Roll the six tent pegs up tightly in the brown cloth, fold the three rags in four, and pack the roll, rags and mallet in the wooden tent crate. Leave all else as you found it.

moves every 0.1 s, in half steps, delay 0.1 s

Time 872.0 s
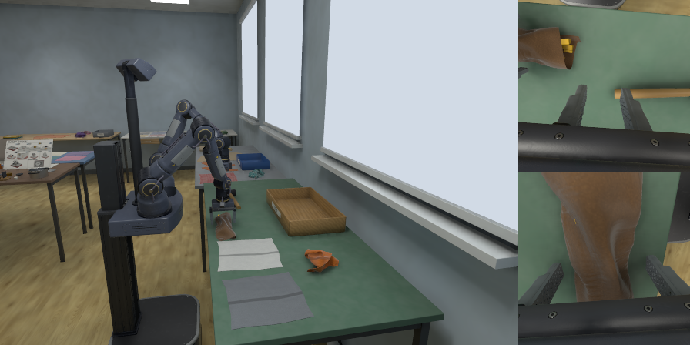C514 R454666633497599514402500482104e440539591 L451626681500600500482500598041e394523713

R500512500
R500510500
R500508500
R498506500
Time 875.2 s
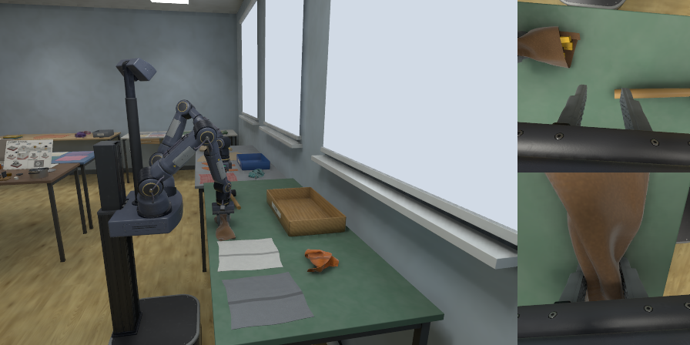C514 R454670634498599515402501481037e442542592 L451626681500600500482500598041e394523713

hold
hold
hold
hold
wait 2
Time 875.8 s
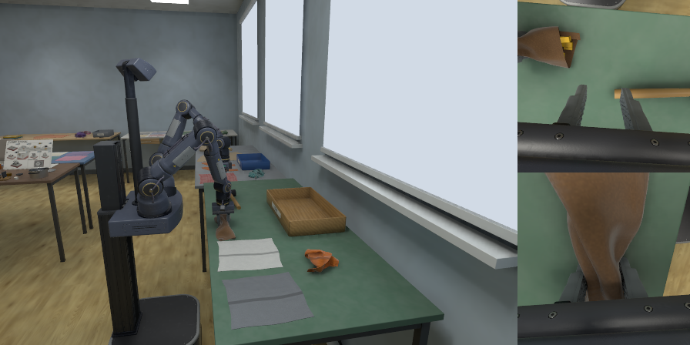C514 R454670634498599515402501481037e442542592 L451626681500600500482500598041e394523713

hold
hold
R500500500500500500492
hold
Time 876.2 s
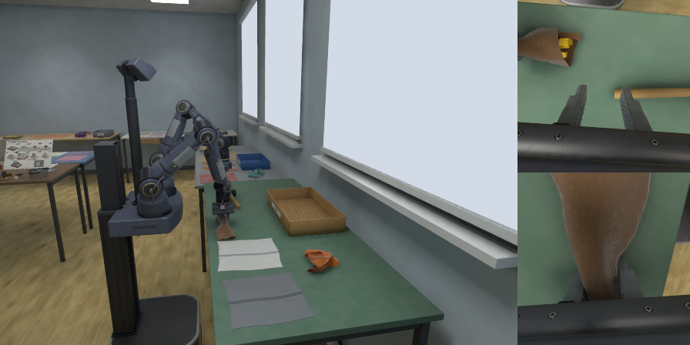C514 R454670634497599515402500481031e442542592 L451626681500600500482500598041e394523713

hold
R498498500500500498492
hold
R498500500500500500492
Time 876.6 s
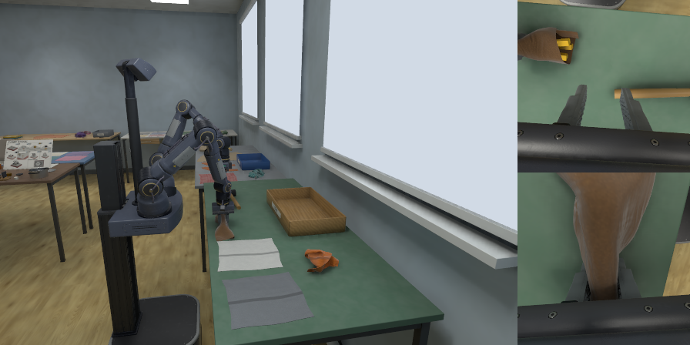C514 R454670634498599515402501481028e442542592 L451626681500600500482500598041e394523713

R498500500500500500492
hold
hold
hold
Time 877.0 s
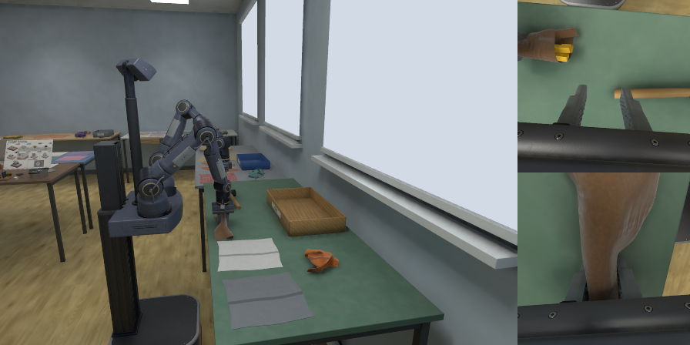C514 R454669634498599515402501481029e442541592 L451626681500600500482500598041e394523713

hold
hold
hold
R498500500
R498496500
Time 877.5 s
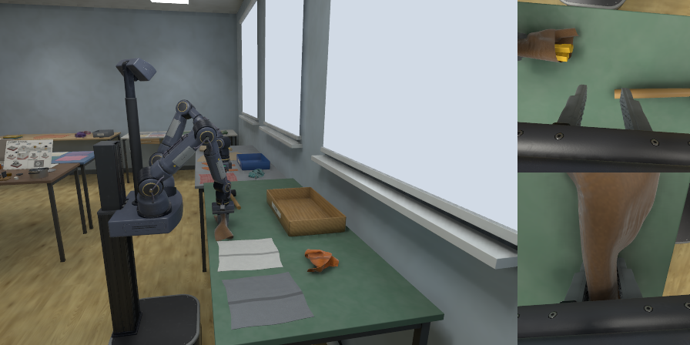C514 R454669634498599515402501481029e442541592 L451626681500600500482500598041e394523713

R500494500
R500492500
R500492500
R498492500498500500500
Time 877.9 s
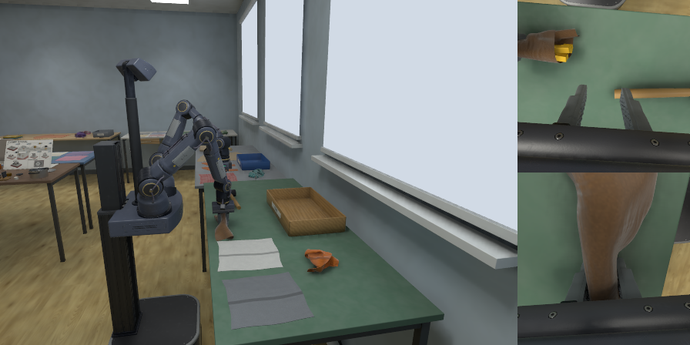C514 R454668634498599515402501481028e441541592 L451626681500600500482500598041e394523713

R500492500
R500492500
R500492500500500500492
R498492500
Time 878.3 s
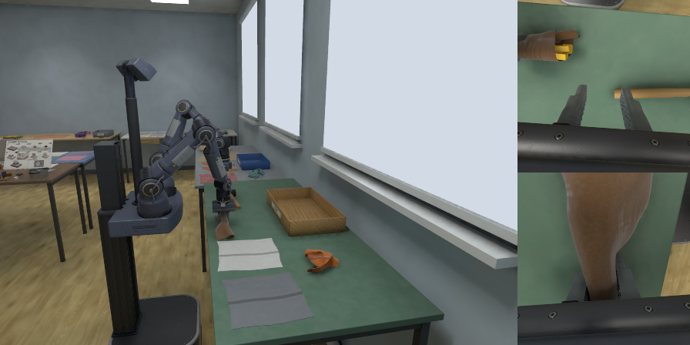C514 R455667634498599514402500481026e441540592 L451626681500600500482500598041e394523713

hold
R498496500
hold
hold
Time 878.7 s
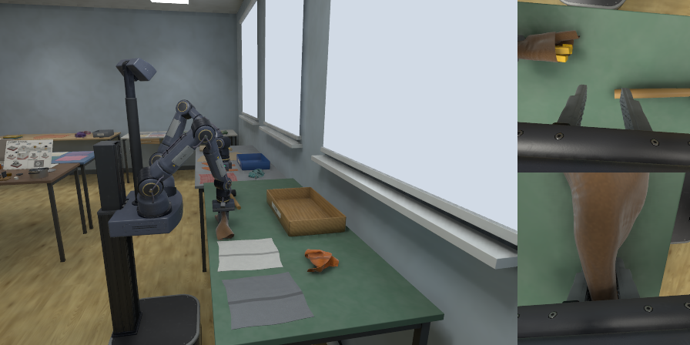C514 R455666634497599514402500481024e440540591 L451626681500600500482500598041e394523713

R498500500500500500492
hold
hold
hold
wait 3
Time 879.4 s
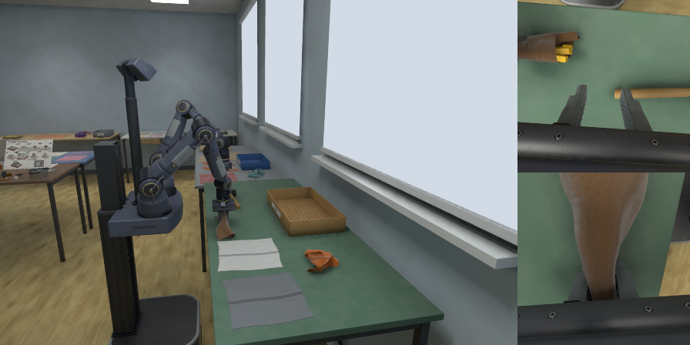C514 R455666634497599515402500481024e440540591 L451626681500600500482500598041e394523713

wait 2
R500496502
R502492502
R502490502
R500490502
R500490502
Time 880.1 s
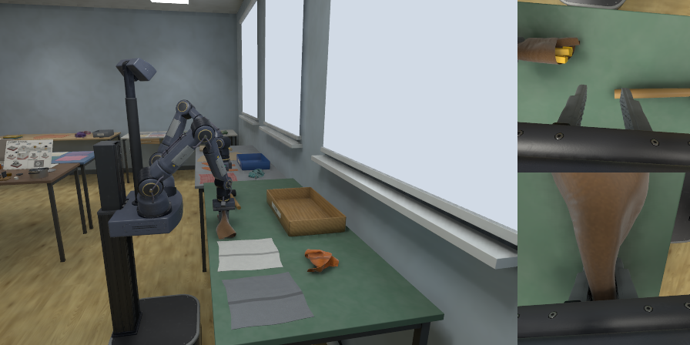C514 R455665634497599514402500481022e440539590 L451626681500600500482500598041e394523713

R500490502500502500492
R500490502500502500492
R499490504
R502488502
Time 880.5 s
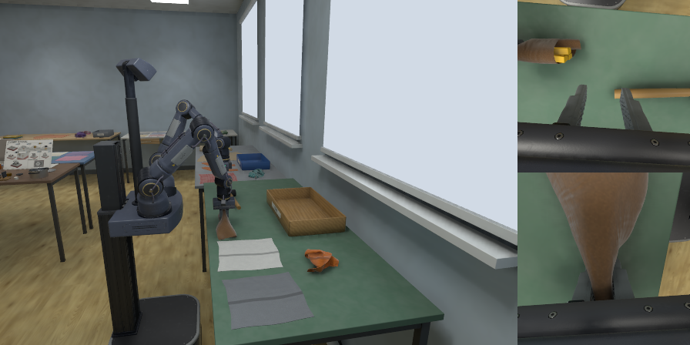C514 R455664635497599514402500482016e439538590 L451626681500600500482500598041e394523713

R502490502
R500492500500500500493
hold
hold
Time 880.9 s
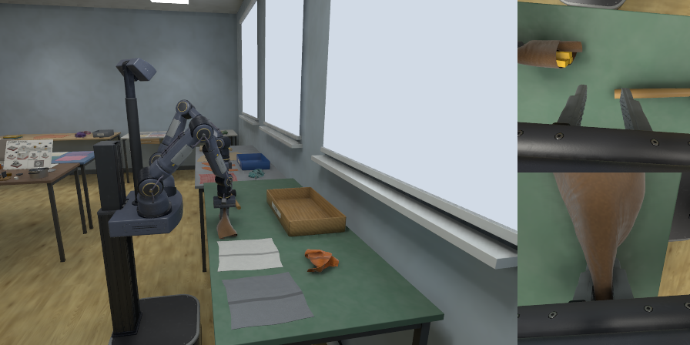C514 R456662635497599514402500482016e438538589 L451626681500600500482500598041e394523713

hold
hold
R498494502
R500490502
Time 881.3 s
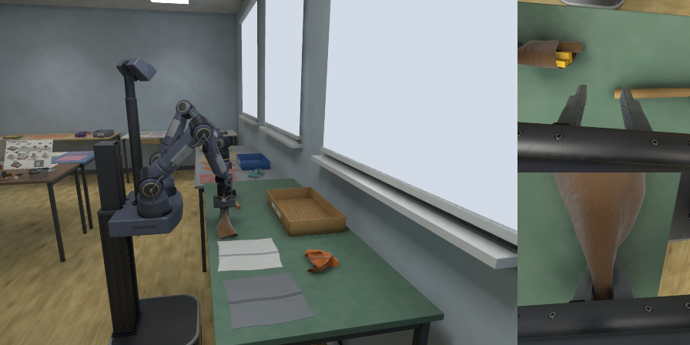C514 R456662635497599514402500482016e438538589 L451626681500600500482500598041e394523713

R502486502
R502486502
R500488502
R500488502
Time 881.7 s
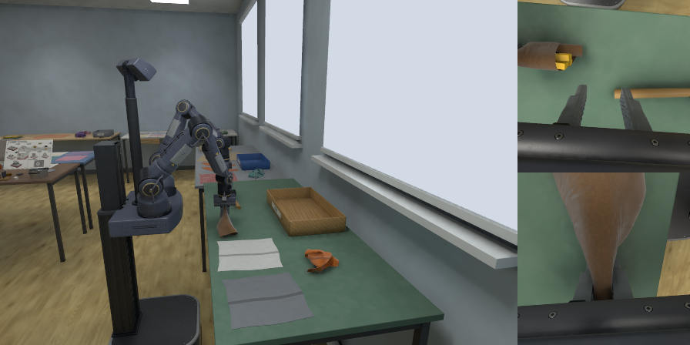C514 R456660636497599514402500482016e437537589 L451626681500600500482500598041e394523713

R500488502
R502488502
R502488502
R502488502
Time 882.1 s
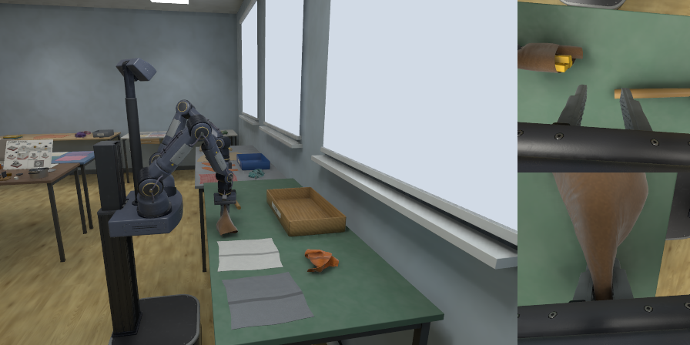C514 R457658636497599514402500482016e436536588 L451626681500600500482500598041e394523713

R500488502
R500486502
R500486502
R500488502
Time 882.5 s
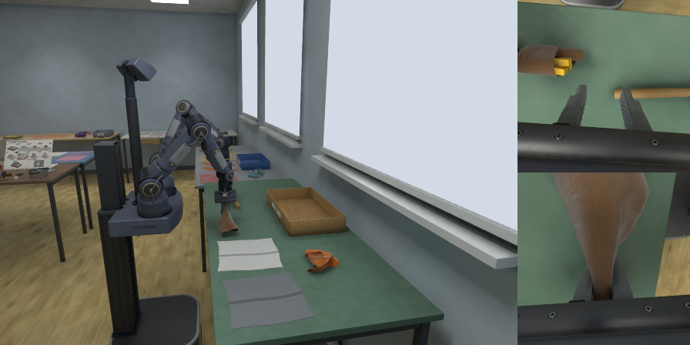C514 R457655637497599514402500482016e435535587 L451626681500600500482500598041e394523713

R502488502
R502488502
R500488502502500500500
R500488502
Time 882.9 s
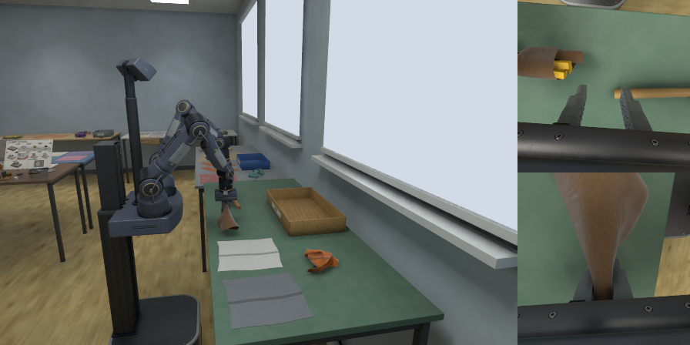C514 R458653638497599514402500482016e434534587 L451626681500600500482500598041e394523713

R500492502
hold
hold
hold
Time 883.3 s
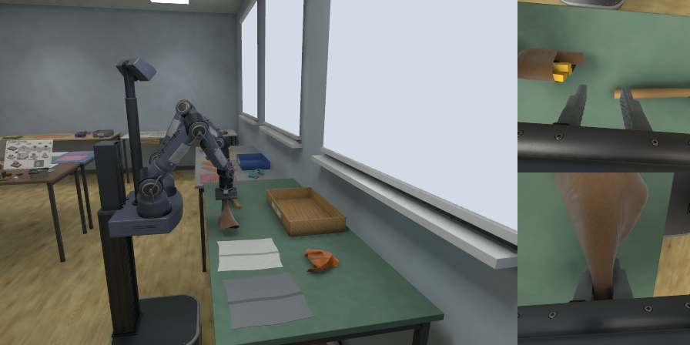C514 R458652638497599515402500482016e434534586 L451626681500600500482500598041e394523713

hold
hold
hold
hold
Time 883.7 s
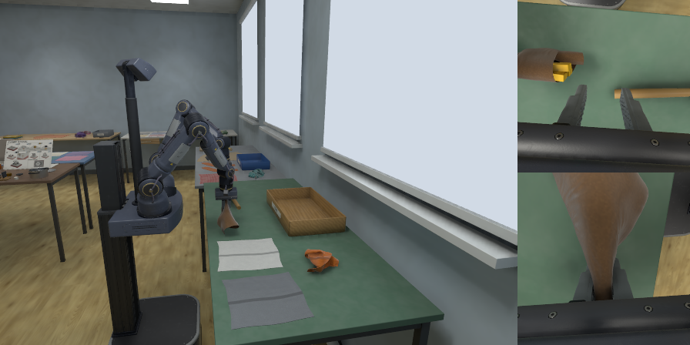C514 R458652638497599515402500482016e434534586 L451626681500600500482500598041e394523713

L498508500497514495503
L498516500493528493506
L498520500492532490500
L498520498492532490509
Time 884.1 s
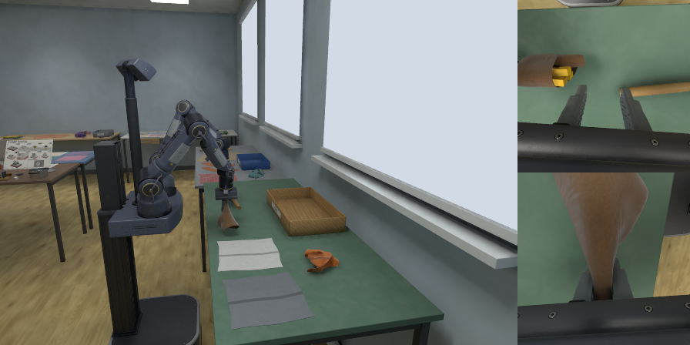C514 R458652638497599515402500482016e434534586 L451628681503600496495504600042e394524714

L498520498492534490500
L498520498492534490503
L498520498492532490500
L496520497492532490503
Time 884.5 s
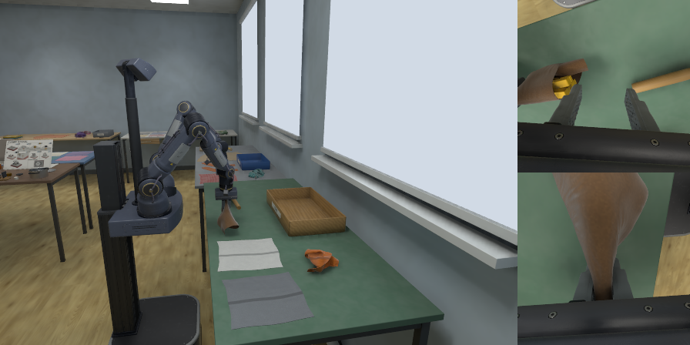C514 R458652638497599515402500482016e434534586 L451633681508599489520509598053e394525718

L496520497492532490500
L498518498492532490500
L498520498492534490500
L496520497492532490505
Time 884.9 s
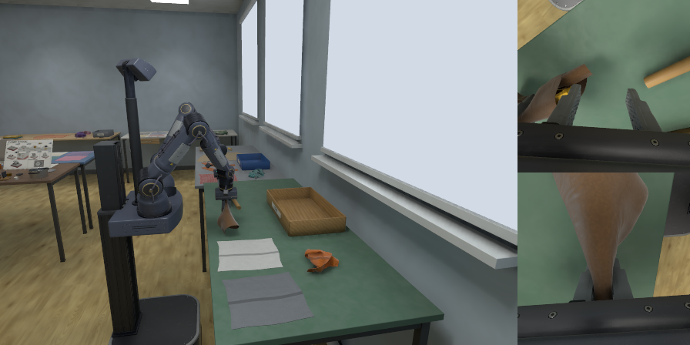C514 R458652638497599515402500482016e434534586 L451637680511597480544513589056e395528723

L496520497490532490500
L496522497490530488503
L499522496488530486500
L499522494487528483503
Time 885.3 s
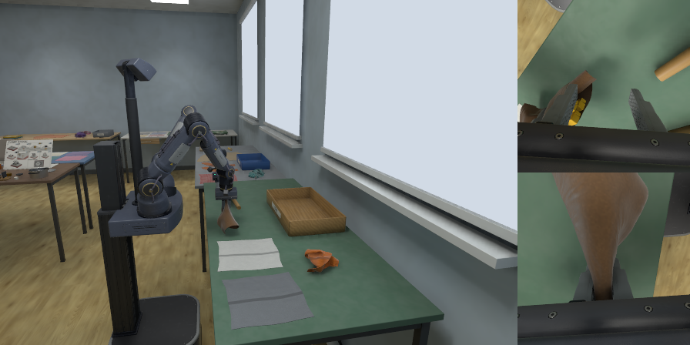C514 R458652638497599515402500482016e434534586 L451642680513595471564514575064e397532729

L499522496487528483500
L497522495486528485504
L497522495486530485500
L497524493487530483503
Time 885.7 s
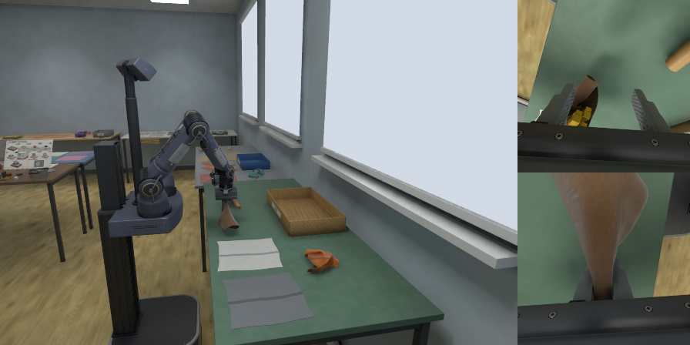C514 R458652638497599515402500482016e434534586 L451647679516589458580513558071e398539738

L497522493486528485500
L497522495486528485503
L497522495487528483500
L497522495487528483503
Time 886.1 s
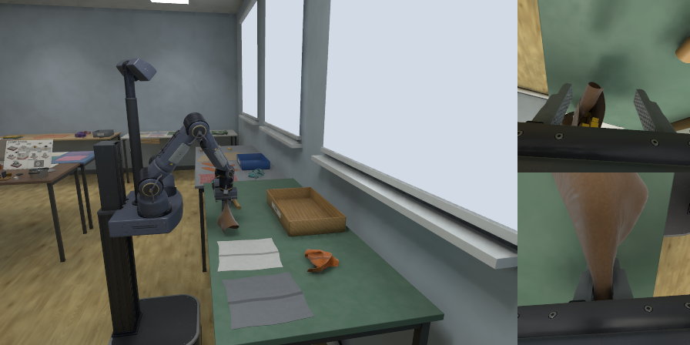C514 R458652638497599515402500482016e434534586 L451652678516583446592508539077e398552750

L497522495487528483500
L497520495488526486500
L497512495492516490500
hold
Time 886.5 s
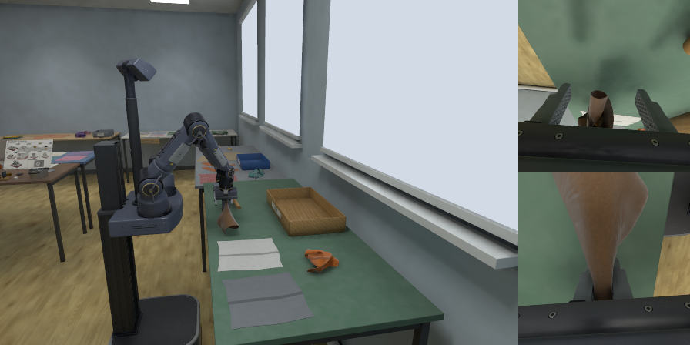C514 R458652638497599515402500482016e434534586 L451657677513576436598500520080e397567760

hold
hold
R500502498 L500498502506502501493
R500506498 L503496505509502504486
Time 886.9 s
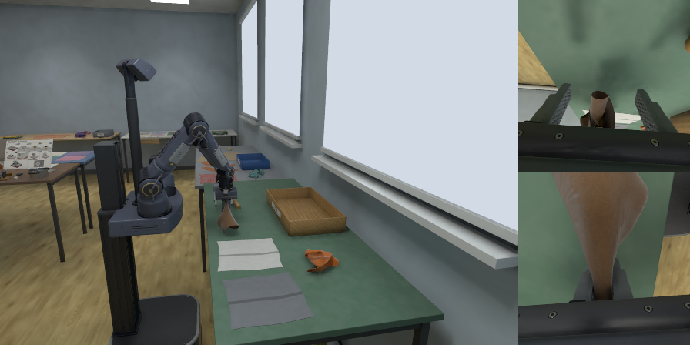C514 R458652638497599515402500482016e434534586 L450657677513575435598500519080e396569761

R501508496 L505494505511500504500
R502506498498500498500 L506492503512500502480
R502506498 L503492505512500502500
R502506498 L505494505512500502494
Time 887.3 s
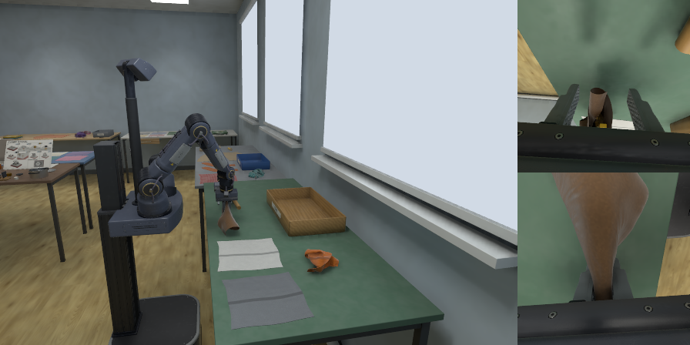C514 R459654638498599514402500482016e435535587 L452656678511581442598500518060e399564757

R508508499 L509496504512500502500
R514508501 L512496502512500502493
R518508501 L514496503514500503500
R520506504 L514496503514500503493
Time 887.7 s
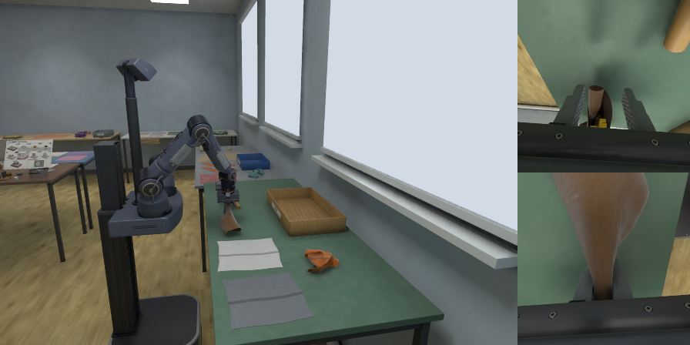C514 R461656638498599514402500482016e437536588 L454655679509585449598501518047e402559752

R520508504 L514496501514500503500
R520506504 L514496503514500503494
R520506502 L516498501514500503500
R520506504 L520502502514500503493
